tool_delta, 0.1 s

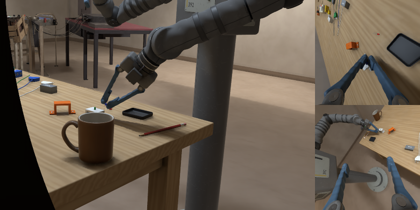R -207 30 1593, 42 60 -68, -89 43 -18, 124. L -127 315 1119, -62 74 25, 76 65 -4, 4. Camera 1169, 1 27 96, 100 -5 0

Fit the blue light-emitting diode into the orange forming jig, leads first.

R500500500500500500500 L497508509501500500501
